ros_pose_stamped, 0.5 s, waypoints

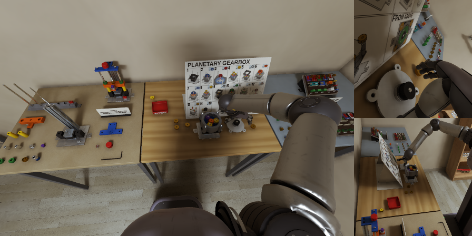R 496 -349 36, -6 -5 -100, 1 -100 5, 81, tips 12 -20 98, 18 99 98, 3 99 99, -11 97 98. Base. Camera 122 -7 670, 55 -4 -83, -7 -100 0
pose: {position: {x: 0.4964, y: -0.3489, z: 0.0363}, orientation: {x: 0.999, y: 0.005, z: -0.029, w: 0.025}}
gripper: {position: 0.0806}
thumb: {thumb_x: 0.0120, thumb_y: -0.0203, thumb_z: 0.0977}
index: {index_x: 0.0179, index_y: 0.0989, index_z: 0.0977}
middle: {middle_x: 0.0033, middle_y: 0.0994, middle_z: 0.0992}
ring: {ring_x: -0.0106, ring_y: 0.0970, ring_z: 0.0979}
base: {forward: 0.0000, left: 0.0000, turn_left: 0.000}

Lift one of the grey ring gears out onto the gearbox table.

pose: {position: {x: 0.4964, y: -0.3489, z: 0.0463}, orientation: {x: 0.999, y: 0.005, z: -0.029, w: 0.025}}
thumb: {thumb_x: 0.0118, thumb_y: -0.0213, thumb_z: 0.0968}
index: {index_x: 0.0179, index_y: 0.1002, index_z: 0.0969}
middle: {middle_x: 0.0034, middle_y: 0.1009, middle_z: 0.0982}
ring: {ring_x: -0.0105, ring_y: 0.1010, ring_z: 0.0957}
base: {forward: 0.0000, left: -0.0003, turn_left: 0.000}
